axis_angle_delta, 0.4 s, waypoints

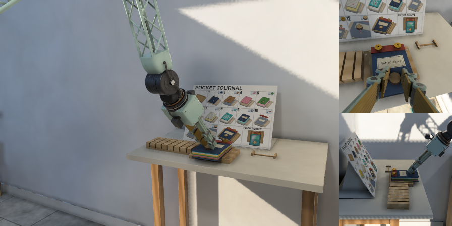R 892 -298 80, 62 -21 -76, -32 -95 0, 31. Base. Camera -139 -732 423, 85 50 -19, 50 -87 -4

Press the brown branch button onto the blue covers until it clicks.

position: 0.1 0.0 0.0; rotation: 0.09 0.99 -0.06 0.4; gripper: 4.8
base: 0.0 0.0 0.0
